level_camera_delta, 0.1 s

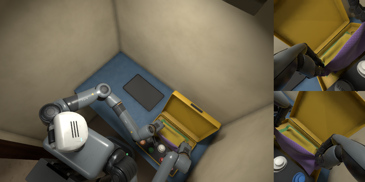R 278 1108 97, -3 100 -3, 59 4 80, 0, tips 17 41 122, 24 55 124, 6 56 122, -14 43 57. L 145 1140 232, 0 100 1, -77 0 -63, 0, tips 16 -35 124, 24 -50 125, 6 -47 124, -14 -43 57. Camera 1261, 0 91 42, 100 0 0

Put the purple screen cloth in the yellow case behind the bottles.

R497508497t505528485i499483492m500489495r500499500 L496506497500500500500t502481493i499511495m500508496r500500500
